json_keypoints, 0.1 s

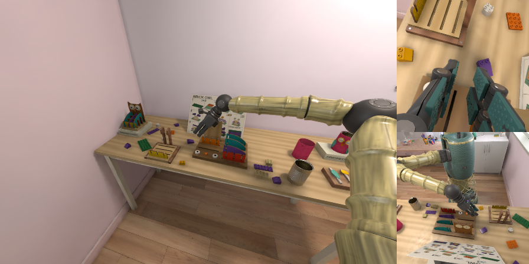R 804 -107 147, 23 52 -82, 91 -41 -1, 24. Base. Head -8 33. Camera 139 -13 571, 83 -11 -54, -14 -99 0
{"arm": {"points": [775.9, -169.8, 245.4, 783.5, -97.9, 147.1, 823.5, -116.1, 146.7]}, "base": [0.0, 0.0, 0.000], "head": [-0.137, 0.568]}

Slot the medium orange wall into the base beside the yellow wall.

{"arm": {"points": [786.9, -220.4, 242.1, 795.3, -148.4, 143.9, 835.2, -167.0, 143.6]}}
